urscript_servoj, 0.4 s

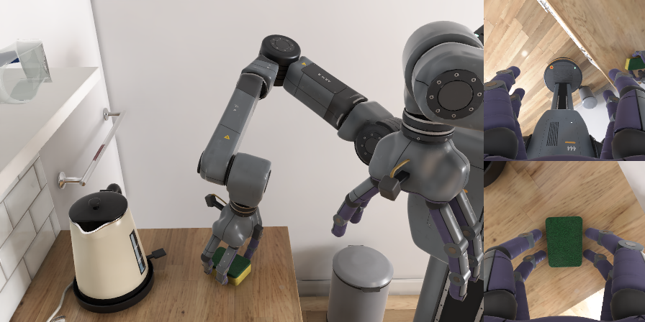R joints 12 112 -15 126 -86 81 22, 426 -399 944, 3 -24 -97, -99 -16 1, 75, tips 22 -48 176, 22 46 176, -22 46 176, -22 -46 176. L joints 139 29 -106 92 -47 98 -29, 453 -9 1239, 0 0 -100, 0 -100 0, 151, tips 22 88 176, 22 -88 176, -22 -88 176, -22 88 176. Torso joints 572. Camera 935 163 1647, -61 -62 -50, -70 71 -2
servoj([0.2043, 1.9626, -0.2573, 2.1990, -1.5062, 1.4145, 0.3881]) # right
rq_move(128) # right
set_thumb([0.022, -0.048, 0.176]) # right
set_index([0.022, 0.046, 0.176]) # right
set_middle([-0.022, 0.046, 0.176]) # right
set_ring([-0.022, -0.046, 0.176]) # right
servoj([2.4278, 0.5031, -1.8438, 1.6141, -0.8278, 1.7164, -0.5084]) # left
rq_move(0) # left
set_thumb([0.022, 0.088, 0.176]) # left
set_index([0.022, -0.088, 0.176]) # left
set_middle([-0.022, -0.088, 0.176]) # left
set_ring([-0.022, 0.088, 0.176]) # left
set_torso([0.572])

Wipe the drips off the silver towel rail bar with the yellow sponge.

servoj([0.1858, 1.9515, -0.2657, 2.2017, -1.5308, 1.3960, 0.3996]) # right
rq_move(184) # right
set_thumb([0.022, -0.031, 0.176]) # right
set_index([0.022, 0.028, 0.176]) # right
set_middle([-0.022, 0.028, 0.176]) # right
set_ring([-0.022, -0.027, 0.176]) # right
servoj([2.4267, 0.5007, -1.8444, 1.6114, -0.8278, 1.7167, -0.5092]) # left
